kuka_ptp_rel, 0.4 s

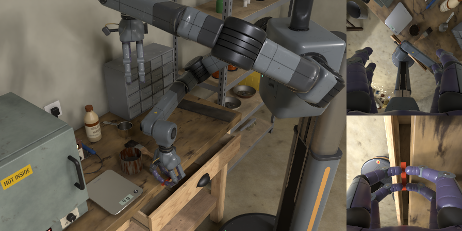R joints 51 25 -77 85 -124 82 -78, 523 17 881, 0 0 -100, 71 -70 0, 6, tips 22 -13 156, 22 12 156, -22 13 155, -22 -13 156. L joints 124 21 -107 70 -59 97 -43, 617 -3 1408, 0 0 -100, 0 -100 0, 151, tips 22 88 176, 22 -88 176, -22 -88 176, -22 88 176. Torso joints 813. Camera 583 1065 1889, -7 -84 -54, -99 10 -2

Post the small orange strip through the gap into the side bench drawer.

R: GRIP(12.6)
R: SET_thumb({thumb_x 0.0, thumb_y -6.2, thumb_z 1.2})
R: SET_index({index_x 0.0, index_y 10.0, index_z 3.1})
R: SET_middle({middle_x 0.0, middle_y 9.0, middle_z 2.1})
R: SET_ring({ring_x 0.0, ring_y -11.2, ring_z 4.1})
L: PTP_REL {A1 -0.01, A2 -0.05, A3 0.00, A4 -0.06, A5 0.00, A6 0.01, A7 -0.01}
